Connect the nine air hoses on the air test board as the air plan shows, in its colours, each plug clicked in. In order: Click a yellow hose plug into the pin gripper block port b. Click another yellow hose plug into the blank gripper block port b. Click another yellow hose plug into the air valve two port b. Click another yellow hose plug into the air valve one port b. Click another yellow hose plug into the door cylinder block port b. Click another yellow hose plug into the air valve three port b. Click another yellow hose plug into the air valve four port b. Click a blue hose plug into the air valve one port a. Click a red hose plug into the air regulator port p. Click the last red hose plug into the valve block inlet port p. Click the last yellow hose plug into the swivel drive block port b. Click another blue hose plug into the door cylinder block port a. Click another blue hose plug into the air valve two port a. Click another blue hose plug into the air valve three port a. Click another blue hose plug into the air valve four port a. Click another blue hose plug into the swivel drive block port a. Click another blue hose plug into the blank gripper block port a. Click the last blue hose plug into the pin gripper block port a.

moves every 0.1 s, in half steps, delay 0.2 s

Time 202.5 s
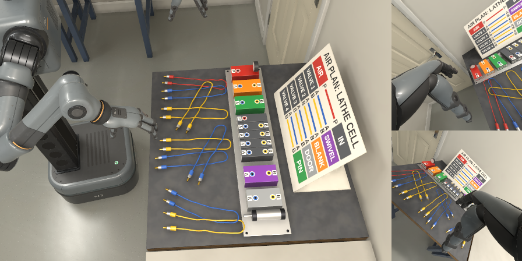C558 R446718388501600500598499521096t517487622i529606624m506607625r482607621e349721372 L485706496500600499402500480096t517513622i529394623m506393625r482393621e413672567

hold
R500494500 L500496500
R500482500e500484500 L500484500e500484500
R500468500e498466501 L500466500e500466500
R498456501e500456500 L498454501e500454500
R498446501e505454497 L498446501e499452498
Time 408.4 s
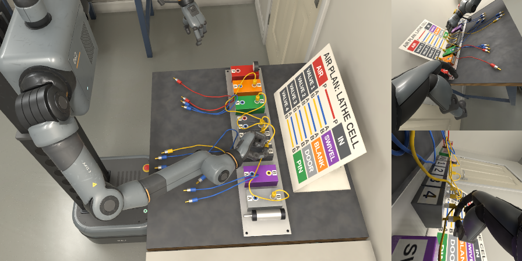C558 R551765398592540506508467594000t513534608i525555610m506545563r486543556e429727338 L489755521500600500440500580039t517492616i527416617m506456575r487460566e406654556

R504496498508500504500
R506492498514500506500
R506498500516500505500
R506506500514502506500
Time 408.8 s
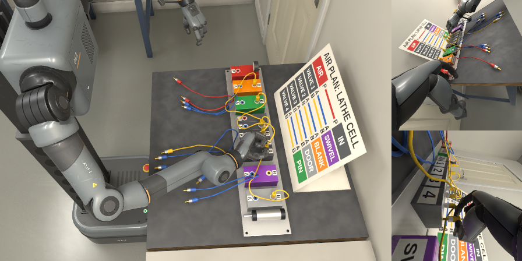C558 R552764398591542508508464593000t513534608i525555610m506545563r486543556e430726336 L489755521500600500440500580039t517492616i527416617m506456575r487460566e406654556

R504510500t508523487i498478483
R502510502t507519490i498481486
R500512500500500500500t508521488i499479484
R502512500t508523486i498477482
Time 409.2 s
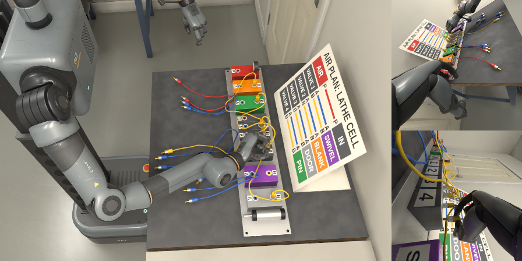C558 R552765398589543511510456589000t512535608i525555611m506545563r486543556e431726337 L489755521500600500440500580039t517492616i527416617m506456575r487460566e406654556

Rt508524486i498476481
hold
hold
Rt509525485
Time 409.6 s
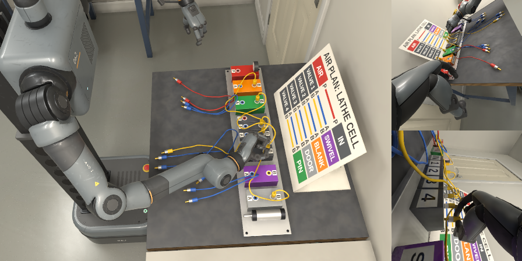C558 R552765398590543512509456589000t512535608i525554611m506545563r486543556e432726337 L489755521500600500440500580039t517492616i527416617m506456575r487460566e406654556

hold
hold
R502504498
R502496498
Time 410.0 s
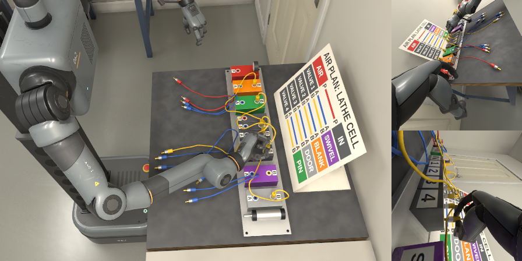C558 R552765398590543512509456589000t512535608i525554611m506545563r486543556e432726337 L489755521500600500440500580039t517492616i527416617m506456575r487460566e406654556

R502482498
R504466498
R504448500500498500500t509523487i498477482
R500438498502498502500t509519490i498481486m500500499r500500499
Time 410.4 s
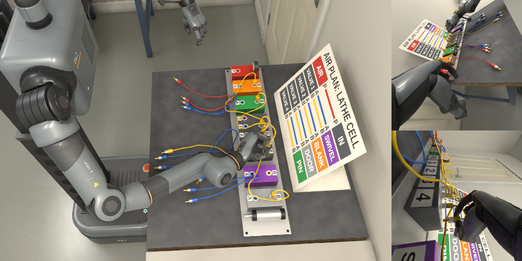C558 R553762398589543511510456589000t511535608i524554611m506545563r486543556e431725336 L489755521500600500440500580039t517492616i527416617m506456575r487460566e406654556

R494438498502496502500t509515493i499485490
R484448499502496502500t509513494i499487491
R468472497504496502500
R454496496504496502500m500500501r500500501
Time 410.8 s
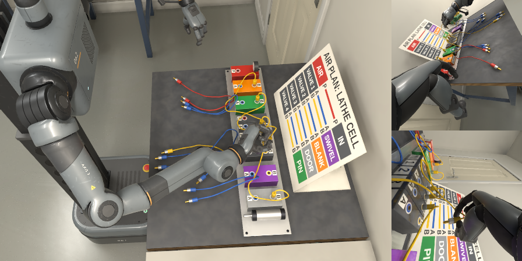C558 R551749398588544514508455589000t510535608i524553611m506545562r486543555e430720329 L489755521500600500440500580039t517492616i527416617m506456575r487460566e406654556

R456508495502496500500t508514493i499486490
R466510497t508513494i499487491
R482508501502498500500
hold
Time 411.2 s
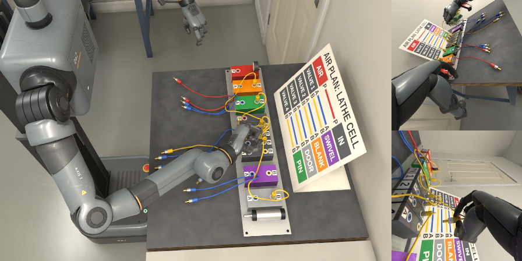C558 R542749397588545517506454589000t511535608i524553611m506545563r486543556e423720326 L489755521500600500440500580039t517492616i527416617m506456575r487460566e406654556

hold
hold
R510502500
R524504499
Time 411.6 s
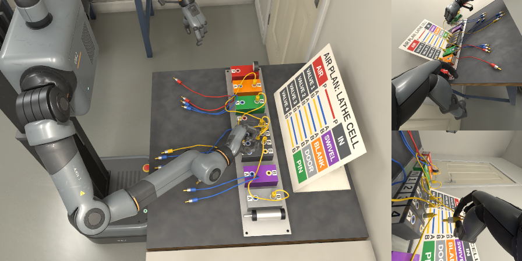C558 R542750398588545518506453588000t512534608i524554611m506545563r486543556e423720326 L489755521500600500440500580039t517492616i527416617m506456575r487460566e406654556

R536510501
R542522503
R538534503
R528542501t505514493e535496517
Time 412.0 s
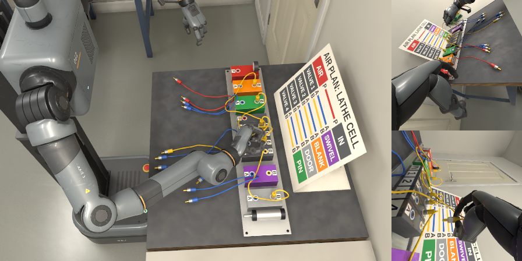C558 R549752398588545518506453588000t512534609i524553611m506545563r486543556e430719328 L489755521500600501440500580039t517492616i527416617m506456575r487460566e406654556

R516542499e525498515
R506536498t505515492i499486490
R496526500t506514493i499487491
R488514500
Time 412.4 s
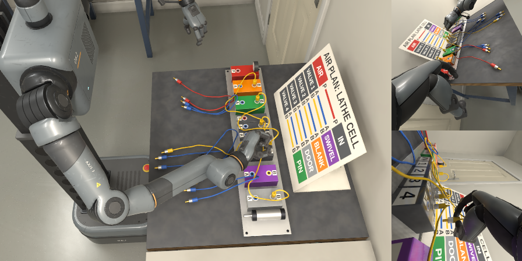C558 R553761398588545518506453588000t511534608i524553611m506545563r486543556e435719332 L489755521500600500440500580039t517492616i527416617m506456575r487460566e406654556

R480504499
R474500499
R472500499
R474500499
